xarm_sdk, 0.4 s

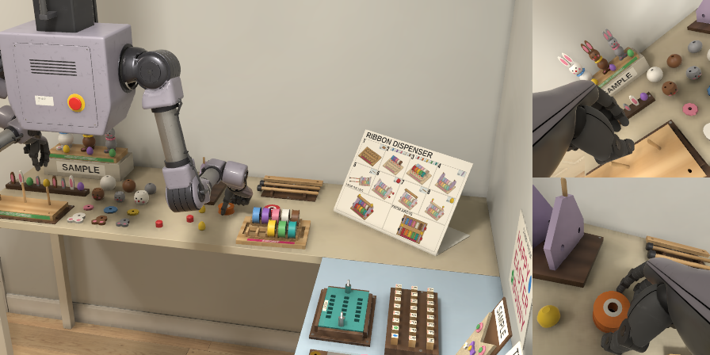R 441 -294 820, 7 35 -93, 97 -23 -2, 42, tips 15 7 124, 24 85 126, 5 43 74, -11 40 66, -27 38 59. L 313 323 975, 0 0 -100, -100 0 0, 20, tips 15 -30 125, 22 -65 126, 5 -64 125, -11 -40 67, -27 -37 59. Base. Camera -1583 -865 1849, 90 19 -40, 21 -98 0
right.set_servo_cartesian([441.0, -294.3, 819.8, -178.9, -21.0, 76.2])
right.set_gripper_position(371)
right.move_thumb(15.1, 7.3, 124.5)
right.move_index(23.9, 85.0, 125.8)
right.move_middle(5.0, 43.4, 74.4)
right.move_ring(-11.3, 40.0, 65.6)
right.move_little(-27.1, 37.7, 59.4)
left.set_servo_cartesian([312.5, 323.4, 974.7, -180.0, 0.0, -90.0])
left.set_gripper_position(177)
left.move_thumb(15.2, -29.5, 124.6)
left.move_index(22.0, -64.6, 125.6)
left.move_middle(5.0, -64.4, 125.2)
left.move_ring(-11.3, -39.9, 66.5)
left.move_little(-27.0, -37.4, 59.4)
base.move(0.0, 0.0, 0.0)

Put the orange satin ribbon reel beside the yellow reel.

right.set_servo_cartesian([441.0, -294.3, 816.8, -178.8, -21.2, 76.1])
right.set_gripper_position(337)
right.move_thumb(15.1, 10.8, 124.5)
right.move_index(23.5, 80.0, 125.8)
right.move_middle(5.0, 43.4, 74.5)
right.move_ring(-11.5, 40.2, 65.3)
right.move_little(-27.2, 38.0, 59.1)
left.set_gripper_position(179)
left.move_thumb(15.3, -29.4, 124.6)
left.move_index(22.1, -64.0, 125.8)
left.move_middle(5.0, -64.0, 125.4)
left.move_ring(-11.3, -40.7, 66.1)
left.move_little(-26.7, -37.5, 59.3)
base.move(-0.1, -0.1, 0.0)
